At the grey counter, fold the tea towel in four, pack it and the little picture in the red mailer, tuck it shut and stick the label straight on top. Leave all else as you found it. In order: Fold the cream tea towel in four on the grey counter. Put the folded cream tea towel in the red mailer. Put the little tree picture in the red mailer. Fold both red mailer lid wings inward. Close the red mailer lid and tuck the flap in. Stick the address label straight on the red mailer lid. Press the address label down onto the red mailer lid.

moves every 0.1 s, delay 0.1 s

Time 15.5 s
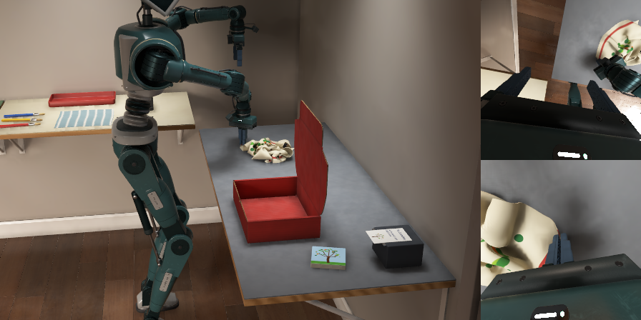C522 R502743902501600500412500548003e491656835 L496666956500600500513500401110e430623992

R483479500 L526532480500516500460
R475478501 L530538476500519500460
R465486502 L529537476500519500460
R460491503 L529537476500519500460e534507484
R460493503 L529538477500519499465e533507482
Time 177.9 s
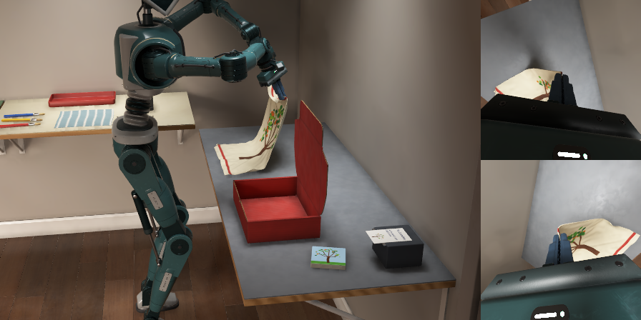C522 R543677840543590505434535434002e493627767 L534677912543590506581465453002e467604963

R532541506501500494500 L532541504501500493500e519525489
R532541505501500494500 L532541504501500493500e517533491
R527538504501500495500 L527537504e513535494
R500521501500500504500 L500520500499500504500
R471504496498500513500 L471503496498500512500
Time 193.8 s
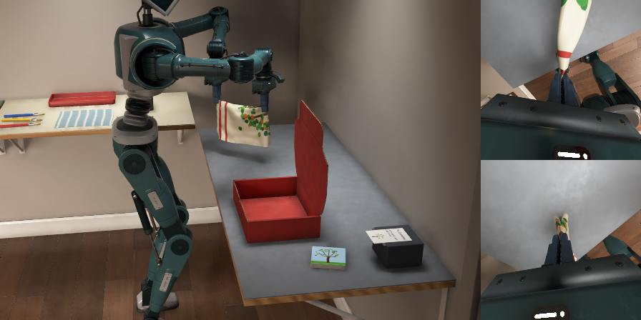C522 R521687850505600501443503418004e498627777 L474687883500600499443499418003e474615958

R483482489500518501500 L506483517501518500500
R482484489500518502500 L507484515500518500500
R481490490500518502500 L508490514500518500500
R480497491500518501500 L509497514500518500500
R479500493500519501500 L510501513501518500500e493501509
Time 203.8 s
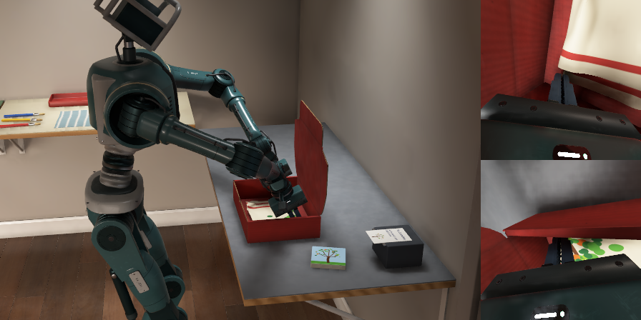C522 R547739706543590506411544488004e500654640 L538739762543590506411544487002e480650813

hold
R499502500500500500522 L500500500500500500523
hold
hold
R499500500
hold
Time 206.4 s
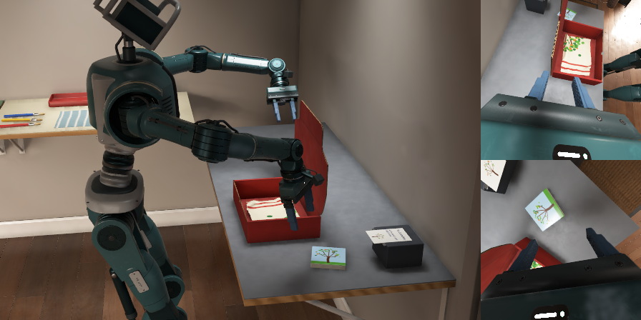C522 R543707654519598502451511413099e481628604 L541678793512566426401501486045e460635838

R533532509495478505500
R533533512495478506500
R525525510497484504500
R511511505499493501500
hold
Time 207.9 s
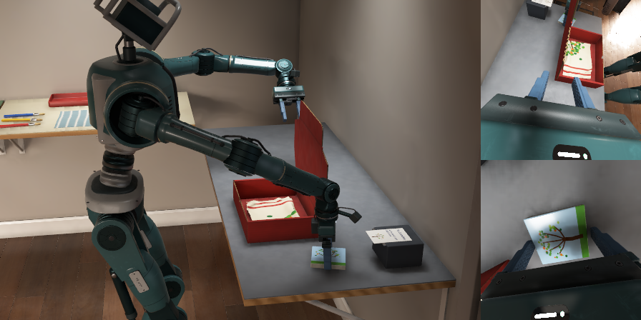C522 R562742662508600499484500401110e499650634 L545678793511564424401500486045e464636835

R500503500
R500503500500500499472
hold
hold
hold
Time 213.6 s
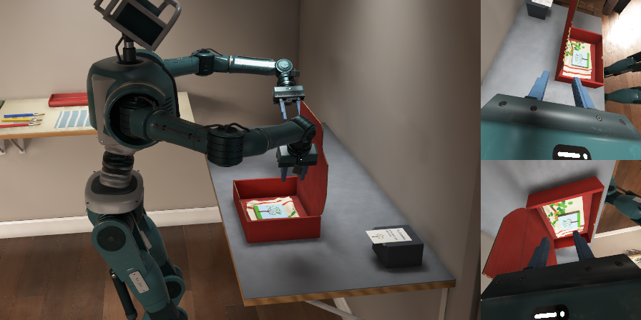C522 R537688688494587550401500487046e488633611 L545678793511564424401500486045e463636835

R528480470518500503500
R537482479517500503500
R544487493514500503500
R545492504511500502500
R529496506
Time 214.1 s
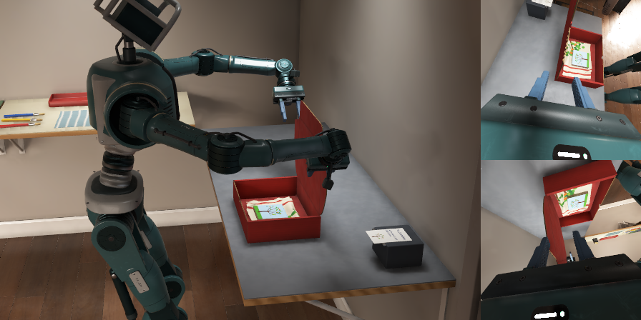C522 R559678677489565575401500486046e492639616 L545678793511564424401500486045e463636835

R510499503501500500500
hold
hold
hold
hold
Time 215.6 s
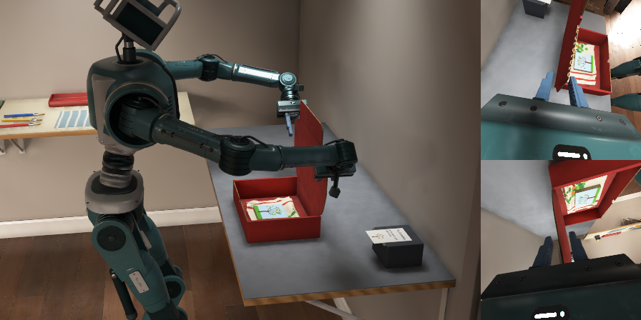C522 R560688687490564576401500487024e495644622 L547687782511564424401500486021e467640831

hold
hold
hold
hold
hold
Re501495500
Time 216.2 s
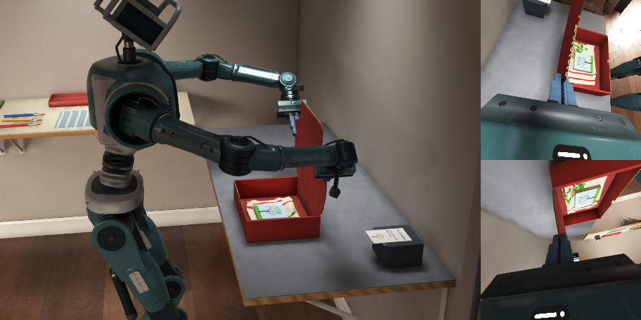C522 R560688687490564576401500487002e495644622 L547687782511564424401500486002e467640831

R500500501e503489501
Re503486501
Re504486502
Re503487502
Re502488502
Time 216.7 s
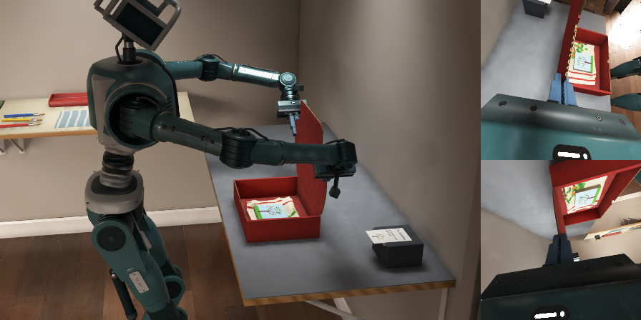C522 R560688687490564576401500487002e496639622 L547687782511564424401500486002e467640831

R498501500499501500500e500486499 L499500500500499500500
R494501499500508498500 L495500499500492498500
R489501499500514497500 L491500498501485496500
R487501499500517496500 L488501497501483495500
R487501500501517497500 L489501497500483496500e469491520
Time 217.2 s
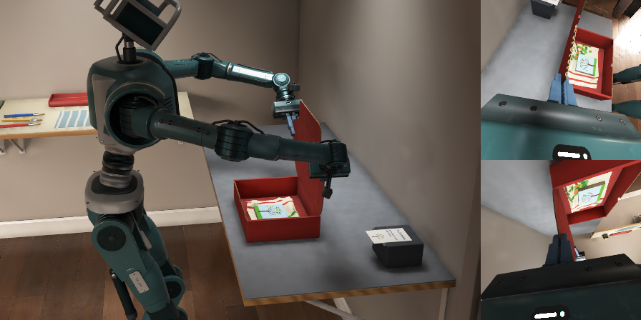C522 R558688687501564577400503499002e491632615 L545687782521564426403503474002e461640837

R488501500501517497500 L489501496500483496500
R488501501502517497500 L489501496500483496500
R488502502502517497500 L490501496500483495500
R489501502502516497500 L491502495499483495500
R491501502502513497500 L493501496499487496500
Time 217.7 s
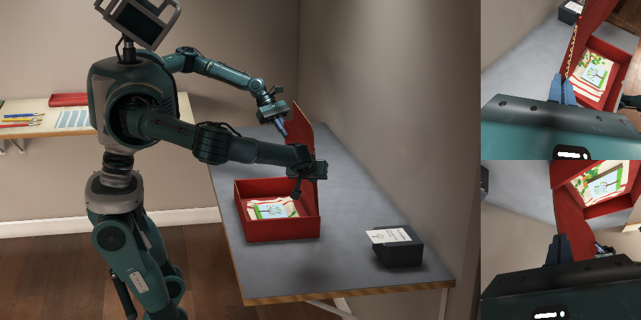C522 R551689687534560573407511535002e478627601 L538688780552560439420510441002e444634846

R493501503502510498500 L495501497500490498500
R495501503502508499500 L497502498500491498500
R495501503502508499500 L495502496499492498500
R494500504502508499500e506479510 L495502495499493498500
R495500503502507499500e505486508 L496501496499492498500e494511502
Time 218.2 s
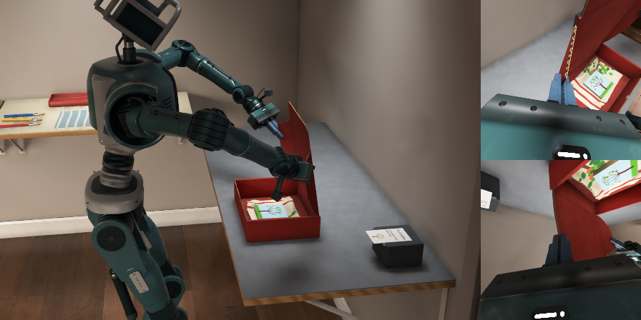C522 R547689688549556567415513551002e479618603 L535689778564556448432512428002e442630847

R496500504503507498500e501500501 L496502495499492498500e494515501
R496501503502508498500e499509497 L497502496499492497500
R493502504503511498500e498516494 L495503495499489496500
R491503504504515497500e500518495 L494504494499485495500
R491503505504516496500e504520499 L494504494498483495500
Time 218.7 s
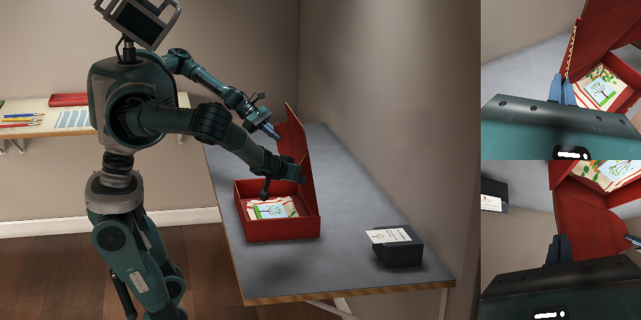C522 R544690689565550557429513569002e480619604 L531690775577551461448513415002e437643848

R492503506505515497500e506524501 L494504494497483495500e501528494
R493503506505516497500e508526504 L495504494497483495500
R492503506505516497500e510528507 L495505494497483495500
R493503506505516497500 L495505494497483494500
R494503506506516497500e513527515 L495505494496483494500
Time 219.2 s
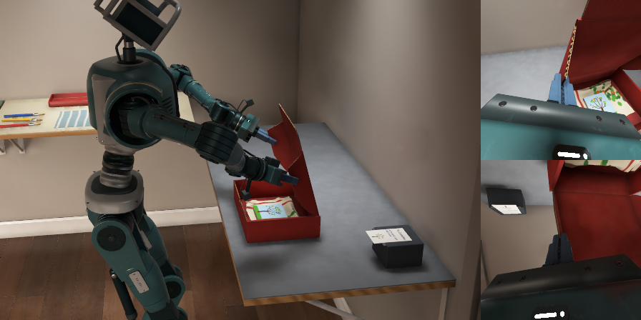C522 R539692691582542539452511587002e483630606 L528691772589542482476510403002e439654844

R495503506506516497500e514526519 L496505494496483495500
R494504505506516497500e515524523 L496506494496483495500
R495504506507516496500e515524526 L496506494496483495500
R494504505507515496500e512524526 L495507495496484494500
R491507502505509491500e506524519 L491510497499490491500
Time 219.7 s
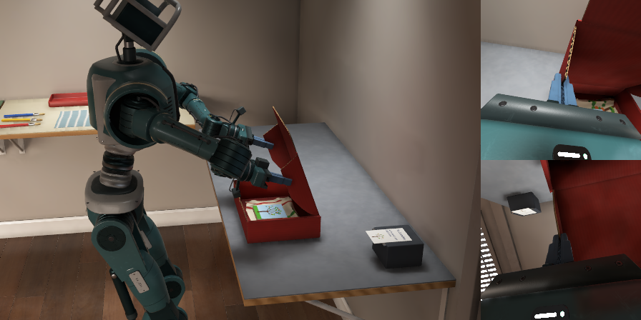C522 R535694694593533516482502598003e492644618 L525693768594533508508501400002e447670834

R487512498503503486500 L486515499502496487500
R485514497502500484500e494529507 L484518500504499485500
R486515496502499485500e488532502 L485518500504501486500
R488514496501498487500e486528498 L487517501505502488500
R491512497500497489500e487522498 L489515502505502490500
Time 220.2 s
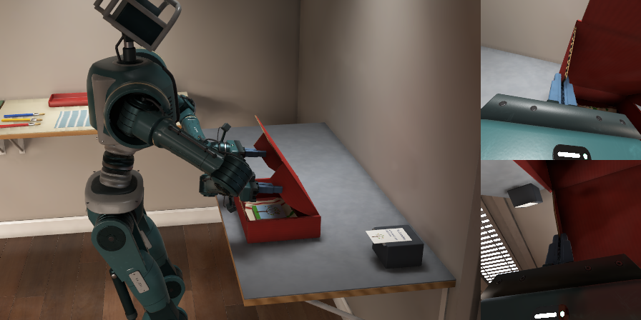C522 R529701694599509512488499599003e490660624 L519700766599509514514498401002e442679829

R495507498500498493500e492513499 L493511502503500494500
Re497505500
R500499500
hold
hold
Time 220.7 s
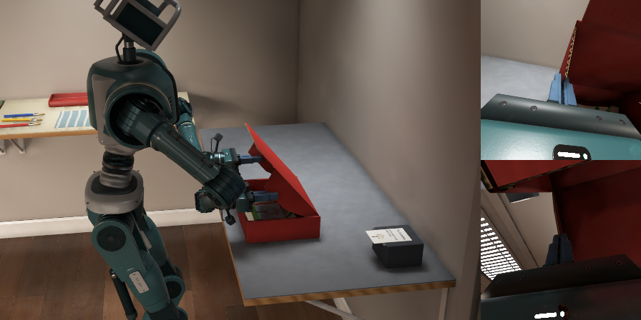C522 R526704693599498515485502599003e487666623 L516703766599498511511500401002e440681829

hold
hold
R499499500
hold
hold
R500499500
hold
L500502502501499500514
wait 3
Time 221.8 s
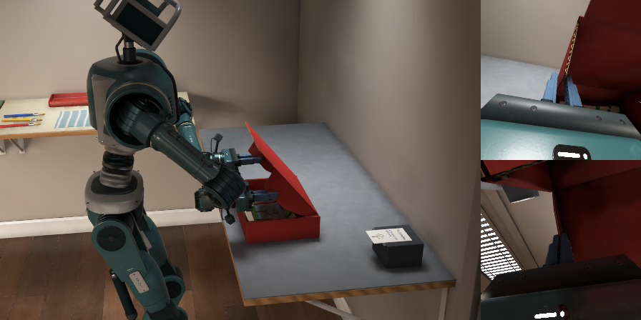C522 R526704693599499515485501599002e487665623 L516704767599498512512500401016e440681829

L493507499
L479518497
L475518508501500500540
L483509531500500500540
L491499546500500500540e483470529
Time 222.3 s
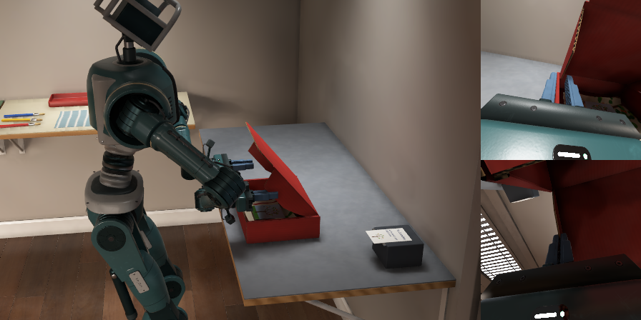C522 R526704693599499515485501599002e487665623 L508710770599498512512501401022e436683829

L494490548500500500537
L499479541503503504500
L504467529508507509500
L508459516512510513500
L509456506513512515500
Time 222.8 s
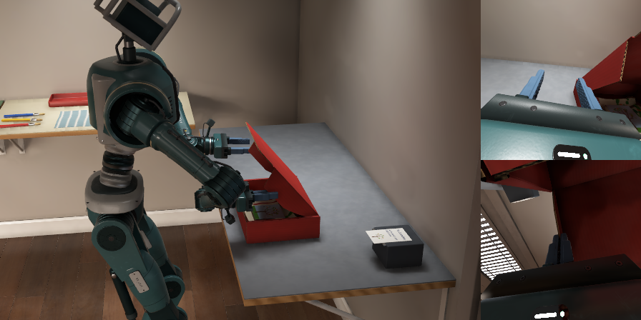C522 R526704693599499515485501599002e487665623 L508699791600507505504510401064e425661845

L509457501513512515500
L508461500512511514500
L507464500510510512500
L506468500509509511500
L506472501509508510500
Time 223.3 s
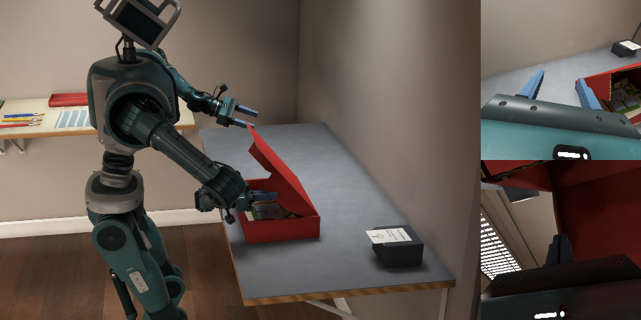C522 R526704693599499515485501599002e487665623 L512675791593534487476532408064e412635852

L505472501508507510500
L505472498508507510500
L506472493509508511500
L507472490509509512500
L508477478510510513500
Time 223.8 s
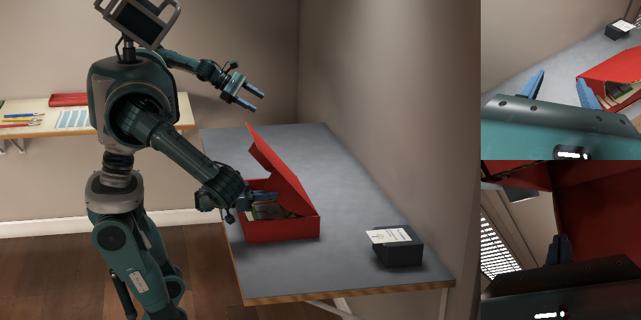C522 R526704693599499515485501599002e487665623 L515660789584552482458540418064e413632852

L510485463511512515500e565504494
L510496453513513516500
L508505450514513516500
L507510450513513516500
L507511451513513516500
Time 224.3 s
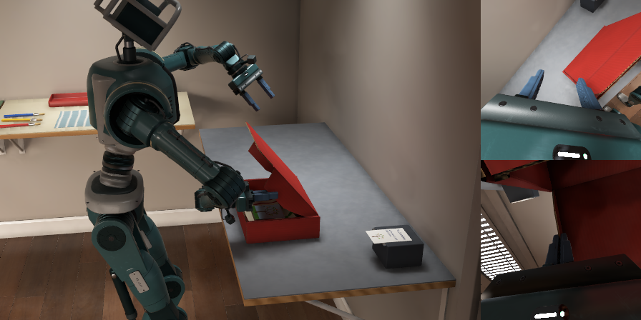C522 R526704693599499515485501599002e487665623 L519657765558580481427540445064e456633840

L506511451513513516500
Re500501500 L506511451513513515500e552486450
L506510452513513515500
L506510453513512515500
L506510452512511513500
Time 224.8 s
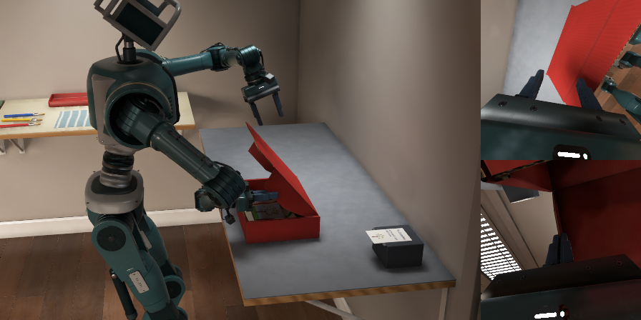C522 R526704693599499515485501599002e487665623 L522662741531595493408528473064e479628818

L507509452509509511500
L509508451505506507500
L510508451
L507505466500500499500
L503502487
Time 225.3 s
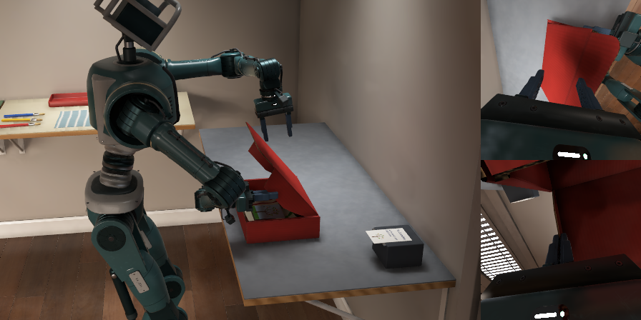C522 R526704693599499515485501599002e487665623 L526667713516599503402517487064e492626782

L501500499
hold
L500500500
L494505499
L486513498
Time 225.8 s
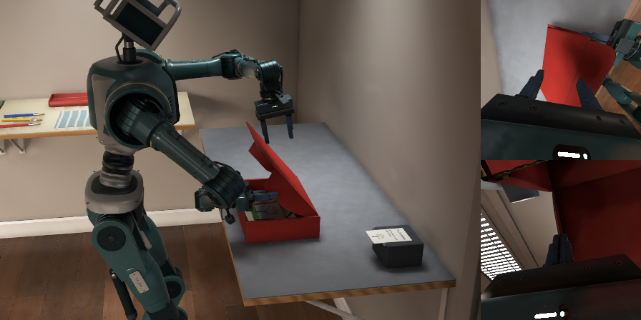C522 R526704693599499515485501599002e487665623 L525668713517598502403518486064e492627782

L481518497
L480521497e500508503
L485525497
L491530498
L498531499
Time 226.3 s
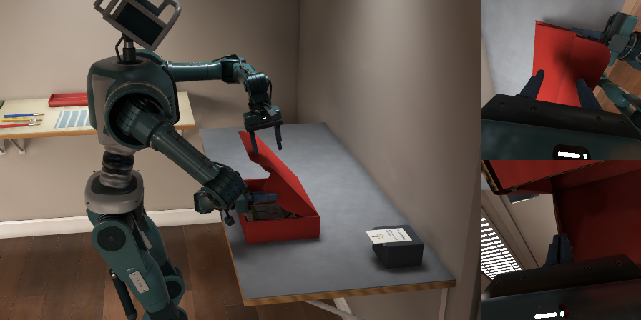C522 R525705693599498515485501599003e487666623 L517677712517598502403518486063e492630784

L503528501
R501497501 L508525501
L512522502501500500491
L513517503501500497500
L513511503501500493482
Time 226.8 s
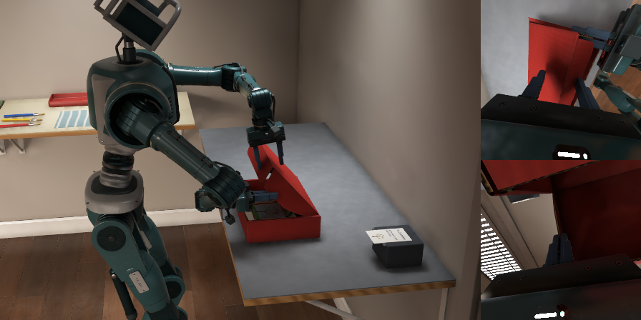C522 R526704694599499515485501599002e487666623 L521689712517599502402517486055e492637784

L510507502502500488500
L507504501502500484479
L506502501503500482500
L505501501503500483490
L504501501502500485490
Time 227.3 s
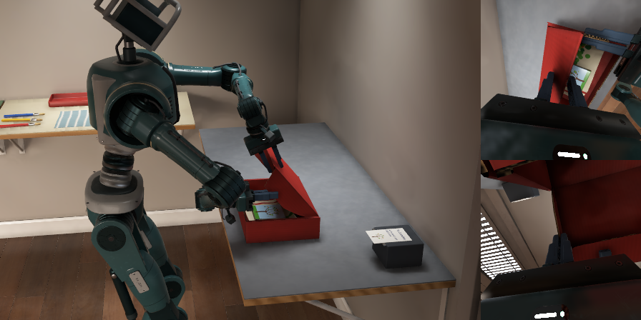C522 R526704693599498515486502599003e487666623 L525691713543590506411544488025e492637784

L503501500502499487490e501494496
L501501500501499492492
L501501500500500497500
hold
L500502500
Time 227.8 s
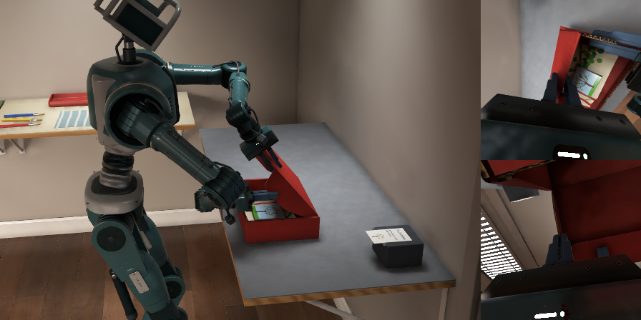C522 R526704694599498515485502599003e487666623 L525691713555583507418556488014e492635784

R500500500500500500513
L500502500500500500496
L500502500500500500509
L500502500500500501500
hold
hold
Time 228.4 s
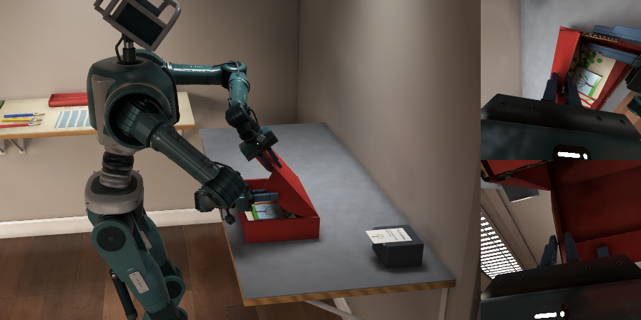C522 R526704694599498515485502599016e487666623 L525691713555583507418556489015e492635784

hold
L500500500500500500500
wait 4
R486511498e487516495 L500501500
R474521495e474528490
R482516485e478515485
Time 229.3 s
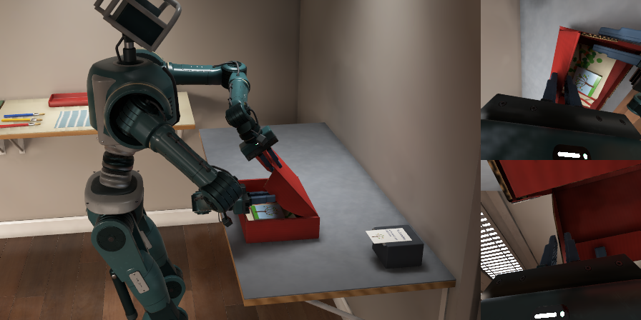C522 R522707693599498515485501599016e485669622 L525691713555583507418556489015e492635784

R497505477 L499503500
R504501474 L491509499501500494500
R505500474 L482517497502501488500
R504499474 L479522497503501485500
R503497474 L480524497502500485506
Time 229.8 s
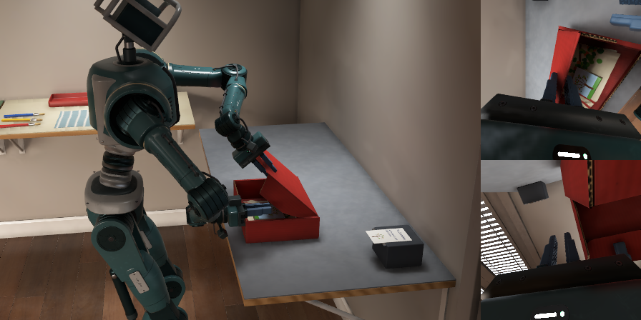C522 R520710680599498515485502599016e476669612 L520696713565575508425566490015e492637782

R504497473 L482526496502500487500
R506498475502500501515e492484484 L483528496501500490514
R517498482511502503500e497487490 L485527497501500495500
R529498489520504507500e501490496 L488525498500500499523
R534499493523505509500 L490522499499500503500
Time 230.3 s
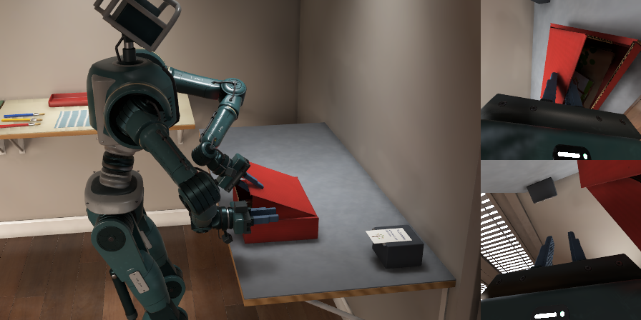C522 R528708667599501512488485598031e472660603 L511711711578561510439579492028e491649772

R535499494524505508500 L492518499499500506518
R534500493524504508500 L494514499499500509500
R534499493524504509500 L495509499499500509500
R534499494524505509500 L497505500499500506500
R533500494524504509500
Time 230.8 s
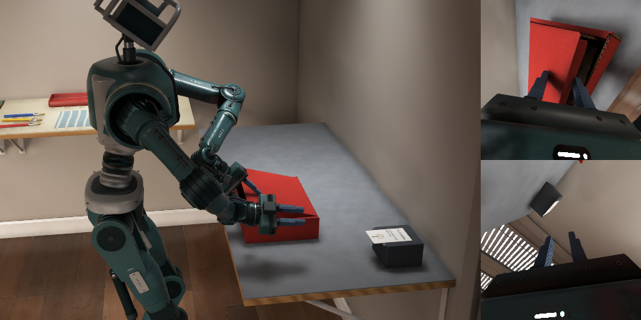C522 R545708664599511507501444583031e473657602 L508717711570570509430571491047e490653773

R533499494524504509500e505493501
R534499494524505508500e507493503
R534503496524504508500
R532507497524504509500
R530512498524504509500
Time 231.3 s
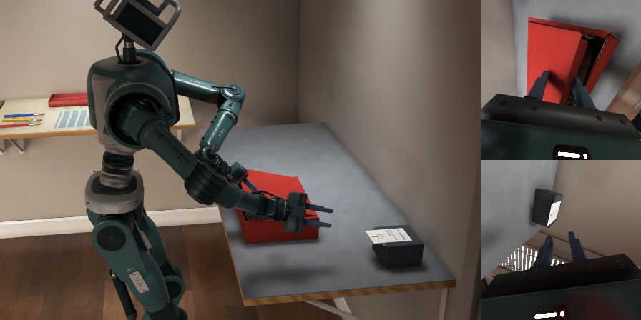C522 R566709660597525507519412544031e477655604 L508718711570571509429570491047e490653773

R529517501524504509500
R526523502523505509500
R521524503522504508500
R511516503514502505500
R503506501504501502500
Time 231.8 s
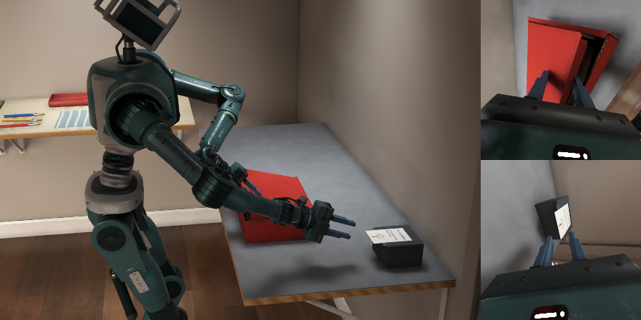C522 R579718661593534512533406505031e480660610 L507718711570571509429570491047e490653773

hold
hold
R510502501500500500494 L498501500499500508513
R520505502e511502514 L496501500498500515523e502494511
R523507504500499500500 L495501500498500517500
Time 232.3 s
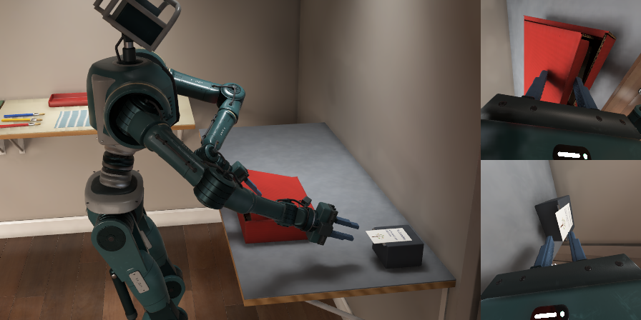C522 R583720661593534512534406504025e483661614 L506718711561579508422562490060e490651776

R522507503 L493501499498500518512
R522506503 L492502498497500518500
R521505503 L493504499497500517500
R512504501 L494511499497500516500
R504501500499500500476 L495516499498500514500
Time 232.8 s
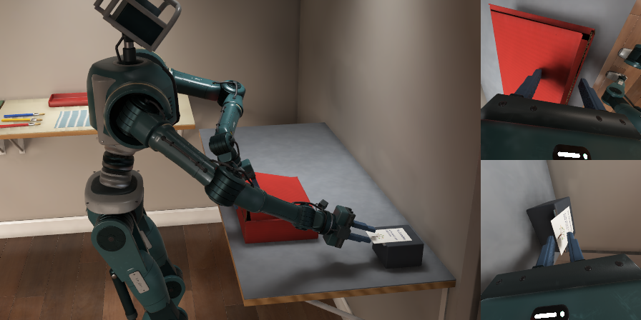C522 R594723663593534513534406504025e487665623 L503720710532595504406533488072e489652781

R500498500 L496517500499500508500
R500496500500500500500 L498516500
L498516500
L499515501
L499509501
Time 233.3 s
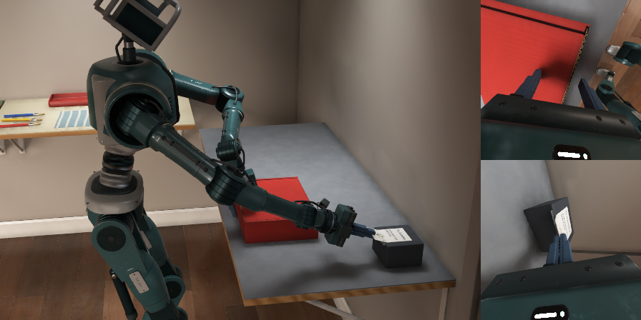C522 R594721663593534513534406505000e488664623 L502727710526596503404526488072e488656781

L500507501
hold
hold
R498497500 L501485504500500504500
R497491499 L504466510500500506500e505478514
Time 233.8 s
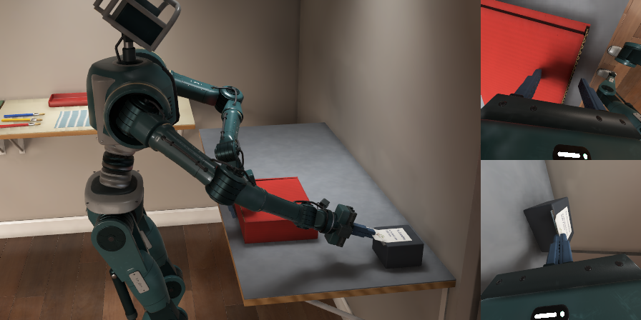C522 R594721663593534513534406505000e488664622 L502725711525597503404526488072e488656782

R494482499 L510462522499500506500e503474526
R491476498 L514471534499500505460
R491470499 L519480542499500505460
R487466499 L520484544500500505460
R476466501e491475477 L520485544500500504460
